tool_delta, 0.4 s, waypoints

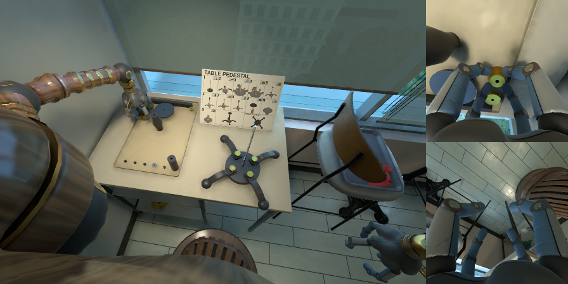R 558 768 30, 0 100 0, -95 0 31, 80, tips 0 -50 179, 50 0 179, 0 50 179, -50 0 179. L -411 796 715, 0 100 1, -69 1 -72, 42, tips 0 30 179, 30 -1 179, 0 -32 180, -33 0 180. Base. Camera 1702, 0 84 55, 100 0 0

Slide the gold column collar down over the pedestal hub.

R500500500500500500499t500500500i500500500m500500500r500500500 L524523501498500501498t500500499i500499500m501503499r506501499 B500500500
